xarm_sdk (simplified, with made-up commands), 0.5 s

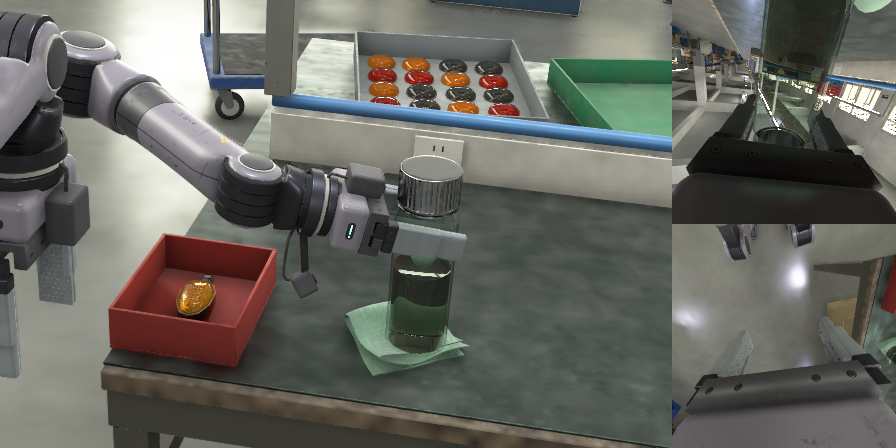R 340 38 977, 0 0 -100, 0 100 0, 94. L 626 415 911, 94 27 -20, -28 96 1, 72. Camera 668 -635 1441, -13 88 -45, 98 18 6
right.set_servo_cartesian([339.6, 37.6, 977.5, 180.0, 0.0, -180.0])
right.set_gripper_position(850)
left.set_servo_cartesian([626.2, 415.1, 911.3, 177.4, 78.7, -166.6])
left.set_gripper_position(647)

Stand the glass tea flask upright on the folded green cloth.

right.set_servo_cartesian([338.9, 37.2, 977.9, 180.0, 0.0, -180.0])
left.set_servo_cartesian([627.1, 416.4, 914.1, 177.2, 78.8, -166.7])
left.set_gripper_position(555)
